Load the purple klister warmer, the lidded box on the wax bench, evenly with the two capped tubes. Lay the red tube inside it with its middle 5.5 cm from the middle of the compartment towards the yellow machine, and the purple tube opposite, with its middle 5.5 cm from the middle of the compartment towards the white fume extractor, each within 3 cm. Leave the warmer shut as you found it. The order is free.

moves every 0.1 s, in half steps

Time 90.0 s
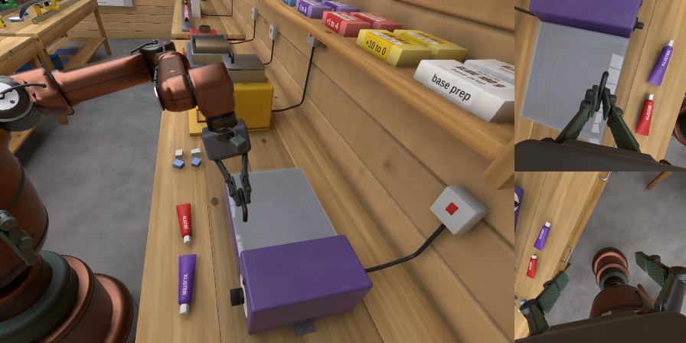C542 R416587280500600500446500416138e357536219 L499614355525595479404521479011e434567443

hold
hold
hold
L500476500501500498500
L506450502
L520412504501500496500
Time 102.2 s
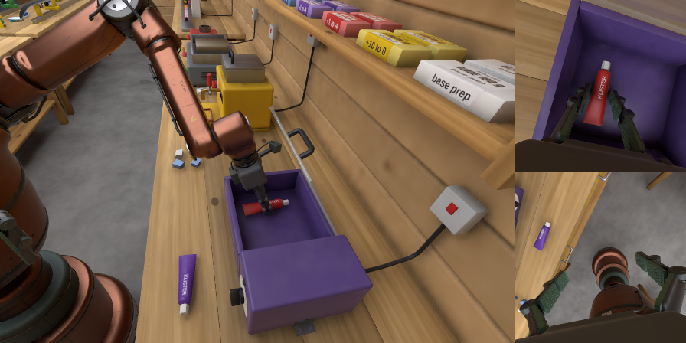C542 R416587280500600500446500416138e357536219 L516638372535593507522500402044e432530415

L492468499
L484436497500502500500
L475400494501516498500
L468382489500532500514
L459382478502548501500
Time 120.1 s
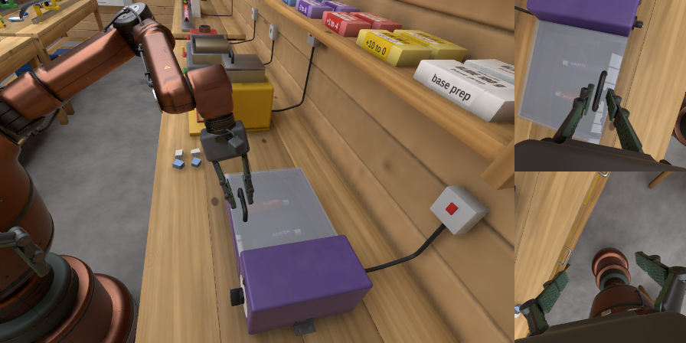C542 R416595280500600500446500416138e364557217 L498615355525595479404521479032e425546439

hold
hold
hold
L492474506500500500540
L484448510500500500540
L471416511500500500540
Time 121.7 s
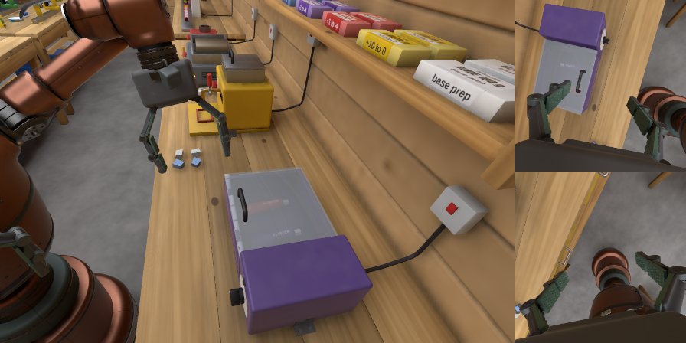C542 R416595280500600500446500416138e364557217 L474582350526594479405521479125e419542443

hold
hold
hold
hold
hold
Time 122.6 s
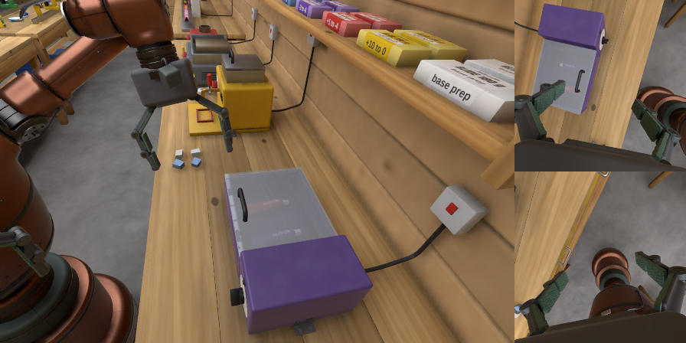C542 R416595280500600500446500416138e364557217 L474582350525594479404520479137e419541443

done
